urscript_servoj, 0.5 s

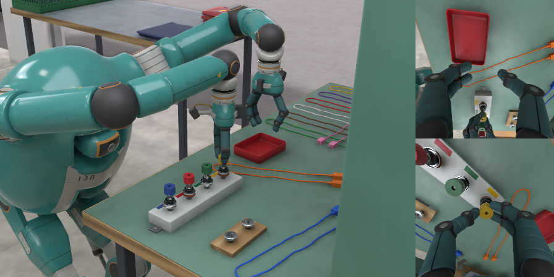R joints 136 18 -75 77 103 -92 -46, 434 158 95, 0 1 -100, -71 70 0, 16, tips 0 -16 145, 12 17 146, -12 17 146. L joints 147 104 -101 118 -70 93 44, 427 346 120, 0 0 -100, 100 1 0, 46, tips 0 32 146, 12 -31 147, -12 -31 147. Torso joints 326. Base. Camera 1192 -771 704, -60 68 -42, 75 66 0
servoj([2.3756, 0.3176, -1.3143, 1.3454, 1.7979, -1.6135, -0.8114]) # right
rq_move(222) # right
set_thumb([0.000, -0.016, 0.145]) # right
set_index([0.012, 0.017, 0.146]) # right
set_middle([-0.012, 0.017, 0.146]) # right
servoj([2.5611, 1.8148, -1.7681, 2.0678, -1.2264, 1.6155, 0.7596]) # left
rq_move(162) # left
set_thumb([0.000, 0.032, 0.146]) # left
set_index([0.012, -0.031, 0.147]) # left
set_middle([-0.012, -0.031, 0.147]) # left
set_torso([0.326])
set_base([0.000, 0.000, 0.0000])

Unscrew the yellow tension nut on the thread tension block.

servoj([2.3445, 0.2992, -1.2639, 1.3298, 1.7481, -1.6578, -1.9260]) # right
rq_move(252) # right
set_thumb([0.000, -0.002, 0.139]) # right
set_index([0.012, 0.005, 0.142]) # right
set_middle([-0.012, 0.005, 0.142]) # right
servoj([2.5622, 1.8139, -1.7671, 2.0672, -1.2257, 1.6169, 0.7604]) # left
rq_move(163) # left
